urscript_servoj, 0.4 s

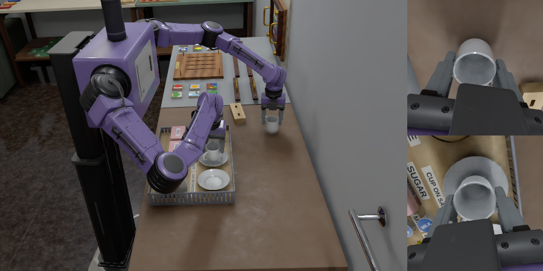R joints 52 35 103 122 -87 -104 22, 349 -22 89, -1 19 -98, 100 3 0, 57. L joints 76 41 84 79 -72 -88 -26, 565 236 53, 0 0 -100, -100 1 0, 57. Torso joints 764. Base. Camera 512 -1193 937, -14 82 -56, 99 13 -5
servoj([0.9048, 0.6088, 1.7974, 2.1227, -1.5134, -1.8188, 0.3865]) # right
rq_move(100) # right
servoj([1.3291, 0.7216, 1.4709, 1.3769, -1.2547, -1.5283, -0.4553]) # left
rq_move(100) # left
set_torso([0.764])
set_base([0.000, 0.000, 0.0000])

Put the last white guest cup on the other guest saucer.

servoj([0.9276, 0.6108, 1.8008, 2.1356, -1.4829, -1.8334, 0.4047]) # right
rq_move(56) # right
servoj([1.3945, 0.7413, 1.4550, 1.4577, -1.2063, -1.5811, -0.3237]) # left
rq_move(117) # left
set_base([0.000, 0.000, 0.0004])
